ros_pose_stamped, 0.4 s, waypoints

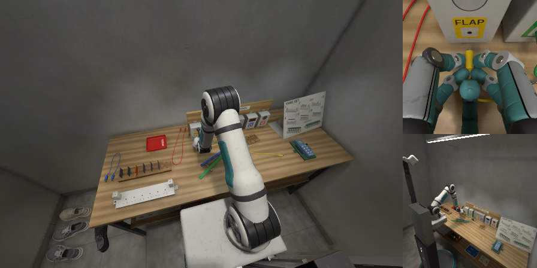R 650 34 55, 72 -2 -69, -58 -58 -58, 19, tips 0 -23 147, 19 -6 147, 7 5 143, 12 -17 94, -7 -4 144. Base. Head -14 49. Camera 19 168 878, 64 -16 -75, -24 -97 0
pose: {position: {x: 0.6503, y: 0.0338, z: 0.0545}, orientation: {x: -0.815, y: 0.427, z: -0.353, w: 0.170}}
gripper: {position: 0.0187}
thumb: {thumb_x: 0.0000, thumb_y: -0.0228, thumb_z: 0.1467}
index: {index_x: 0.0194, index_y: -0.0065, index_z: 0.1468}
middle: {middle_x: 0.0067, middle_y: 0.0049, middle_z: 0.1433}
ring: {ring_x: 0.0124, ring_y: -0.0170, ring_z: 0.0936}
little: {little_x: -0.0067, little_y: -0.0042, little_z: 0.1436}
base: {forward: 0.0000, left: 0.0000, turn_left: 0.000}
head: {pan: -0.243, tilt: 0.850}

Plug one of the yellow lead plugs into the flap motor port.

pose: {position: {x: 0.6621, y: 0.0335, z: 0.0576}, orientation: {x: -0.805, y: 0.426, z: -0.371, w: 0.179}}
gripper: {position: 0.0167}
thumb: {thumb_x: 0.0000, thumb_y: -0.0227, thumb_z: 0.1468}
index: {index_x: 0.0192, index_y: -0.0065, index_z: 0.1468}
middle: {middle_x: -0.0033, middle_y: -0.0029, middle_z: 0.1354}
ring: {ring_x: 0.0124, ring_y: -0.0171, ring_z: 0.0933}
little: {little_x: 0.0051, little_y: 0.0019, little_z: 0.1350}
base: {forward: 0.0002, left: 0.0000, turn_left: 0.000}
head: {pan: -0.242, tilt: 0.850}
